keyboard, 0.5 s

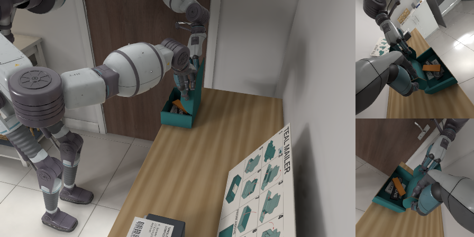R 49 631 995, 16 98 -7, 34 1 94, 12, tips 20 42 151, 30 71 152, 6 77 153. L 94 627 1170, 18 98 -3, 17 0 99, 11, tips 20 -44 151, 30 -73 152, 6 -78 153. Base. Camera 1593, 1 60 80, 100 -2 0

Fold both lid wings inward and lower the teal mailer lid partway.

R> a1 w2 x12 thumb 0 2 0 index 0 -3 0 middle 0 -4 0 L> a2 s1 x11 thumb 1 -4 0 index 0 4 0 middle 0 3 1
